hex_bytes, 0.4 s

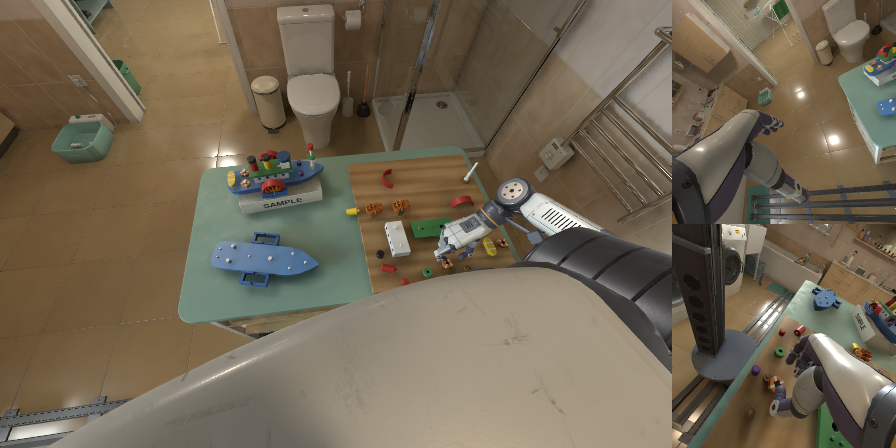R 315 659 266, -3 96 -27, -98 -8 -17, 22, tips 16 21 107, 17 72 107, 6 43 73, -10 40 65, -21 39 59. L -578 176 1, 0 100 0, 39 0 -92, 96, tips 15 12 123, 21 -106 124, 4 -106 125, -13 -107 122, -28 -104 102. Base. Head -23 60. Camera 708, 0 87 50, 100 0 0

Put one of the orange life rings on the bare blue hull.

7F97FC822800800800BB7800800800800800800800800800800800800800800800800800800800800800000800800800800800800800800800800800800800800800800800800800800
